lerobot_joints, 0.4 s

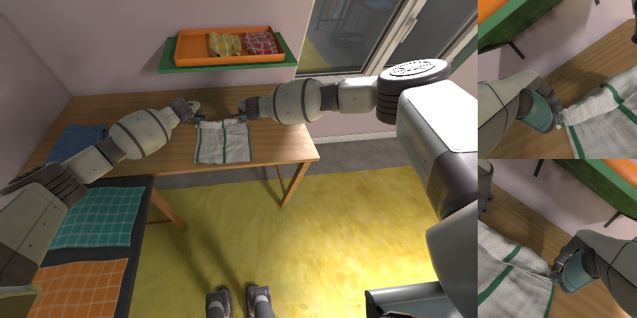R joints 89 31 -113 83 26 -44 91, 835 -101 93, 19 1 -98, 98 3 20, 0, tips 23 50 151, 30 69 153, 6 70 153. L joints 61 33 -68 81 20 -52 57, 848 138 92, 20 -1 -98, -98 3 -20, 0, tips 22 -52 151, 30 -71 154, 6 -65 151. Torso joints 559. Base. Head -6 54. Camera 113 -7 749, 58 -6 -81, -10 -100 0
{"right_j1.pos": 89.4, "right_j2.pos": 30.5, "right_j3.pos": -113.3, "right_j4.pos": 82.9, "right_j5.pos": 25.8, "right_j6.pos": -44.4, "right_j7.pos": 91.4, "right_grip.pos": 0, "right_thumb_x.pos": 22.6, "right_thumb_y.pos": 50.5, "right_thumb_z.pos": 151.1, "right_index_x.pos": 30.0, "right_index_y.pos": 69.3, "right_index_z.pos": 153.5, "right_middle_x.pos": 6.0, "right_middle_y.pos": 69.9, "right_middle_z.pos": 152.9, "left_j1.pos": 61.2, "left_j2.pos": 32.9, "left_j3.pos": -67.7, "left_j4.pos": 81.2, "left_j5.pos": 20.3, "left_j6.pos": -51.6, "left_j7.pos": 57.2, "left_grip.pos": 0, "left_thumb_x.pos": 22.4, "left_thumb_y.pos": -52.4, "left_thumb_z.pos": 151.0, "left_index_x.pos": 29.9, "left_index_y.pos": -70.8, "left_index_z.pos": 153.8, "left_middle_x.pos": 6.4, "left_middle_y.pos": -65.2, "left_middle_z.pos": 151.5, "t1.pos": 558.6, "forward.pos": 0.0, "left.pos": 0.0, "turn_left.pos": 0.0, "pan.pos": -5.7, "tilt.pos": 54.5}

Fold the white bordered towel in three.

{"right_j1.pos": 88.0, "right_j2.pos": 30.3, "right_j3.pos": -114.7, "right_j4.pos": 83.0, "right_j5.pos": 27.3, "right_j6.pos": -44.1, "right_j7.pos": 91.6, "right_grip.pos": 0, "right_thumb_x.pos": 25.2, "right_thumb_y.pos": 73.5, "right_thumb_z.pos": 141.0, "right_index_x.pos": 29.1, "right_index_y.pos": 52.3, "right_index_z.pos": 146.4, "right_middle_x.pos": 6.4, "right_middle_y.pos": 63.6, "right_middle_z.pos": 150.0, "left_j1.pos": 59.1, "left_j2.pos": 33.0, "left_j3.pos": -68.2, "left_j4.pos": 81.4, "left_j5.pos": 21.1, "left_j6.pos": -52.1, "left_j7.pos": 57.1, "left_grip.pos": 0, "left_thumb_x.pos": 25.0, "left_thumb_y.pos": -74.6, "left_thumb_z.pos": 140.9, "left_index_x.pos": 28.9, "left_index_y.pos": -53.4, "left_index_z.pos": 147.3, "left_middle_x.pos": 6.6, "left_middle_y.pos": -61.5, "left_middle_z.pos": 149.6, "t1.pos": 558.9, "forward.pos": 0.0, "left.pos": 0.0, "turn_left.pos": 0.0, "pan.pos": -5.6, "tilt.pos": 54.5}
